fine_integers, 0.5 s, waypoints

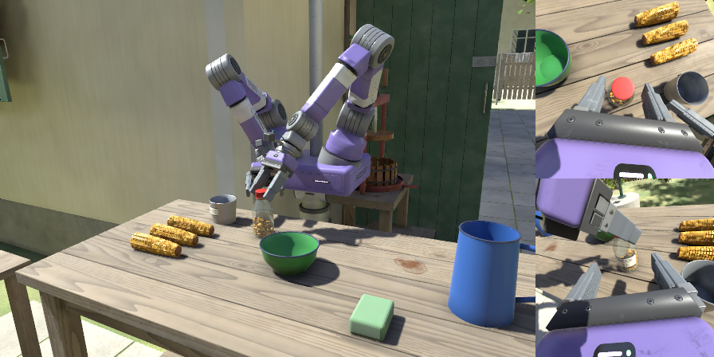R 427 16 903, 85 40 -34, 42 -91 0, 88. L 506 52 923, 59 -30 -75, -47 -88 -2, 63. Camera 1402 572 1252, -84 -47 -27, -48 88 -4
42680,1609,90254,-23319,-5212,-16322,8823,50624,5192,92310,27169,-6985,10338,6328

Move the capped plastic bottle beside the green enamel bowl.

42683,1609,90249,-23320,-5212,-16320,8823,50858,5394,92313,27171,-6982,10330,5452
